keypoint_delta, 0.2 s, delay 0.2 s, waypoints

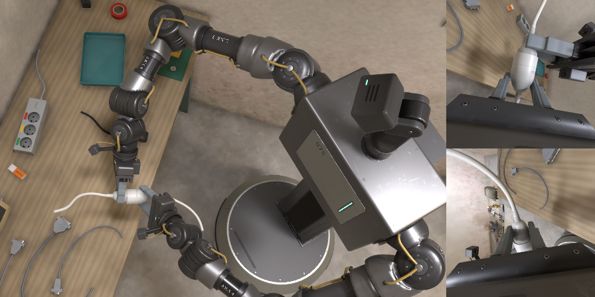R -153 1409 339, -12 69 -71, -19 69 70, 32. L -87 1430 342, -58 50 64, 14 -72 68, 41. Camera 1617, 10 94 33, 99 -10 0

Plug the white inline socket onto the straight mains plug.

R512508499505525523517481478 L490497499492507489496492501
